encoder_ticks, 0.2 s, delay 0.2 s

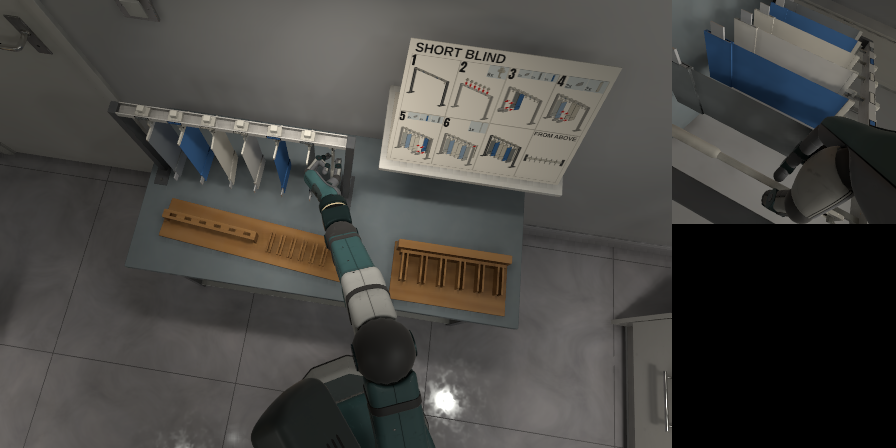R joints -83 50 92 -38 -77, 178 745 249, 67 67 -32, -70 72 4, 6, tips 16 31 124, 16 60 126, 7 44 66. Torso joints 658. Base. Camera 14 306 1316, 10 25 -96, 94 -34 1
1101,2614,3095,1614,1176,6,16,31,124,16,60,126,7,44,66,658,0,0,2048

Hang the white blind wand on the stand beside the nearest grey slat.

1091,2564,3167,1598,1178,6,16,32,124,15,61,126,7,45,71,659,0,0,2048
